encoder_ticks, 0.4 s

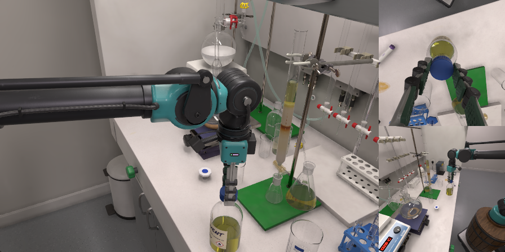R joints -36 8 95 0 90 -162, 665 284 187, 0 -1 -100, -30 95 0, 39. Camera 752 -253 696, -27 81 -53, 95 32 -1
1644,2144,3134,2045,3074,206,39

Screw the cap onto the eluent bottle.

1646,2146,3150,2051,3073,215,30
